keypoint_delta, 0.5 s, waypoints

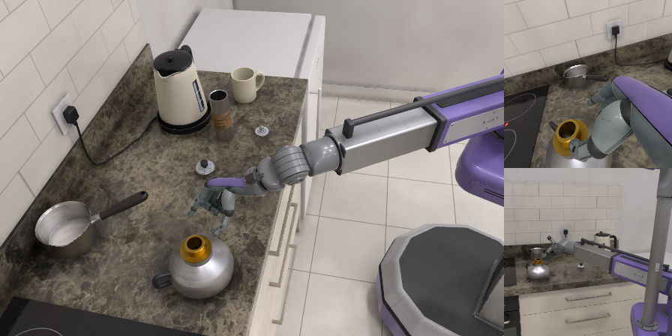R -160 787 597, -52 64 -56, -74 -1 67, 38, tips 15 8 122, 15 86 123, 6 36 87, -9 32 78, -18 32 70. Base. Camera 946, -5 72 69, 100 7 0

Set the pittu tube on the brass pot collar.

R533469679475492505481492524t500497500i500503499m500500500r500500499l500500501 B500500500
